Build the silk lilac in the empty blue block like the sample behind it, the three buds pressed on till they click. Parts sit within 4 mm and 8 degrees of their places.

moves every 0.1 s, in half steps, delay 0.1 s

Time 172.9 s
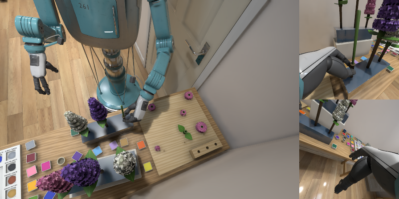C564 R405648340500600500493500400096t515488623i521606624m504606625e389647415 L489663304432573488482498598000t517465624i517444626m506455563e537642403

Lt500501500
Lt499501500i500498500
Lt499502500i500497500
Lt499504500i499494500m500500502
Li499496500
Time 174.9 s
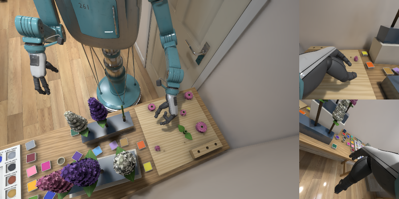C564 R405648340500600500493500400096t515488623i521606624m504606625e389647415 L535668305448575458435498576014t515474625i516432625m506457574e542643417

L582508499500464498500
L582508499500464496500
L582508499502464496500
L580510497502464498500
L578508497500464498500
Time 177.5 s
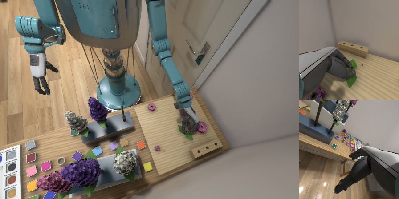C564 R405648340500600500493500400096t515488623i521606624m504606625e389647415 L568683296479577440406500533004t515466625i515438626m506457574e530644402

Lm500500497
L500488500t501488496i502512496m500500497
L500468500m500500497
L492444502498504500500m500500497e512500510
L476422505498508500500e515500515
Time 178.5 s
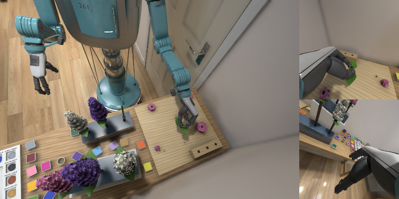C564 R405648340500600500493500400096t515488623i521606624m504606625e389647415 L554661299470577443412500547001t516464624i516439625m507456566e533644407

L415434519500530500500
L415434517500530502500m500499498
L415434517500530502500
L417434517500530500500
L417434517502530500500
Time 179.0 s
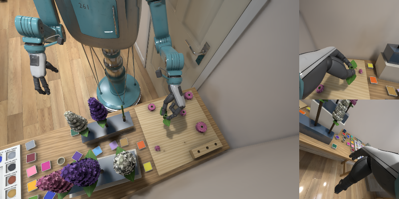C564 R405648340500600500493500400096t515488623i521606624m504606625e389647415 L531643304456577453427500569002t516464624i516439625m507455563e534644407

L415434517502530500500
L415434517500530502500
L423438517500528502500
L435448514500524500500
L452462510500518500500
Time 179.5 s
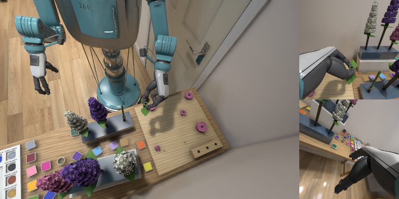C564 R405648340500600500493500400096t515488623i521606624m504606625e389647415 L509626308446577466448500585001t516464624i516439625m507455562e533641397

L466472507500512502500
L480482503500508502500
hold
L498500500
hold
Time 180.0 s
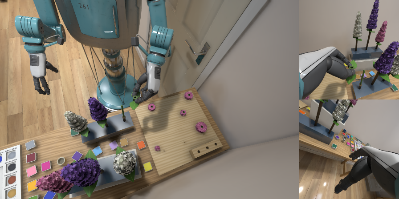C564 R405648340500600500493500400096t515488623i521606624m504606625e389647415 L501620310442577472457500590001t516464624i516440625m507455562e532639392

hold
hold
L482500493500502500500
L465500485500504500500
L449502478500504500500
L443506478500504500500
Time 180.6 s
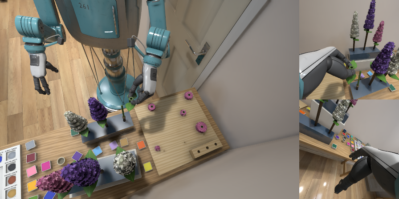C564 R405648340500600500493500400096t515488623i521606624m504606625e389647415 L495620307442577474459500591001t516464624i516440625m507455562e529638389

L459512484500504500500
L480518491
L494522498
L498520500
L500516500
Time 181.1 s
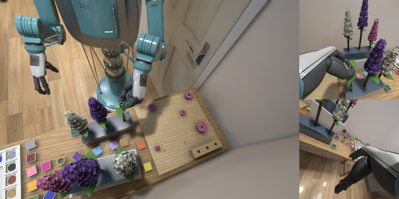C564 R405648340500600500493500400096t515488623i521606624m504606625e389647415 L489623305441576474460500592001t517463624i516440625m507455562e526638389

hold
hold
Lt497489497
hold
L500506500
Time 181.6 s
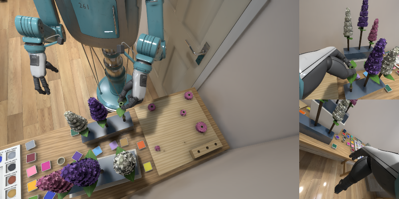C564 R405648340500600500493500400096t515488623i521606624m504606625e389647415 L489624305441576474460501592001t518463624i516440625m507455562e526639389

L500496500
L504486502
L512480506
L528482511t499491497i501509497
L549490520t500491497e538498511
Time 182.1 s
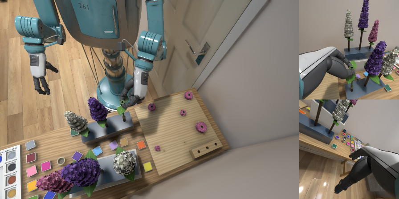C564 R405648340500600500493500400096t515488623i521606624m504606625e389647415 L491621306441577475460500592001t515464624i516440625m507455562e526638388

L555496522
L545498518
L528498511
hold
Lt501490497i501510497
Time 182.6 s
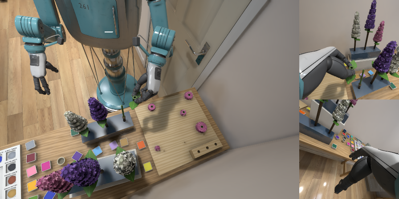C564 R405648340500600500493500400096t515488623i521606624m504606625e389647415 L501620310441577474460500592001t514464624i516440625m507455562e534638391

Li502510497
Lt502489496
Li502511497
hold
hold
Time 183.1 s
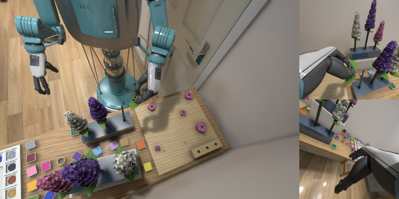C564 R405648340500600500493500400096t515488623i521606624m504606625e389647415 L501620310441577475460500592001t515463624i516440625m507455562e534638391

L482502491
L465502485
L449502478500498500500
L443504476
L457512480500498500500
